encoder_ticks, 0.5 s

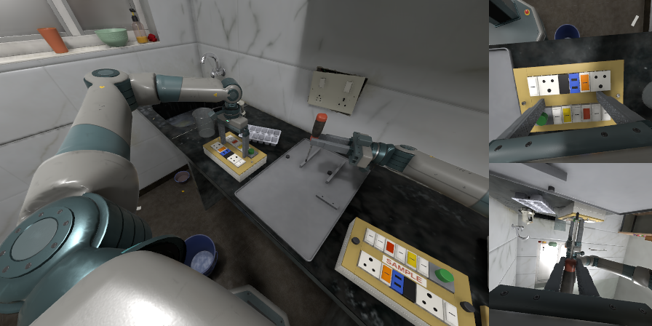R joints 82 26 -97 77 5 49 -106, 653 94 1036, -17 98 0, -98 -17 0, 27. L joints 100 61 -106 103 -87 82 32, 581 405 902, 0 0 -100, 15 99 0, 128. Torso joints 660. Base. Camera 124 46 1387, 59 39 -71, 55 -84 0
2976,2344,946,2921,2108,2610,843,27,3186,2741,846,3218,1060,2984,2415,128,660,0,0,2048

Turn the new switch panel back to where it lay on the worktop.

2976,2345,947,2922,2108,2610,843,17,3209,2743,858,3220,1075,3012,2376,128,660,0,0,2048
